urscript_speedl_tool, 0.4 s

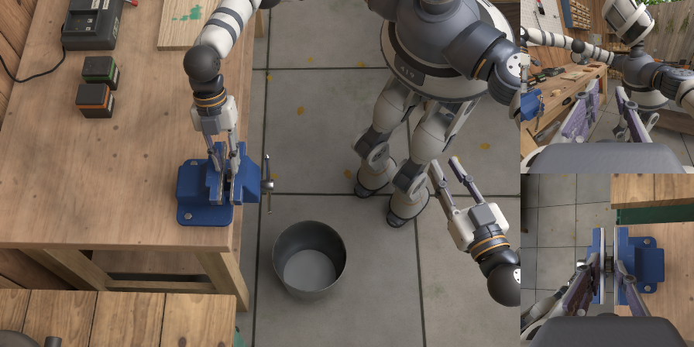R -160 1053 545, 9 89 -44, -99 12 5, 25. L 263 954 459, -30 6 95, 96 1 30, 27. Camera 2064, -7 90 44, 100 8 0

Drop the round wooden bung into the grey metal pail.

speedl(in_tool([0.013, -0.008, -0.081, -0.07, -0.01, -0.03]), a=5) # right
rq_move(203) # right
speedl(in_tool([0.000, 0.000, 0.000, 0.00, 0.00, 0.00]), a=5) # left
rq_move(197) # left
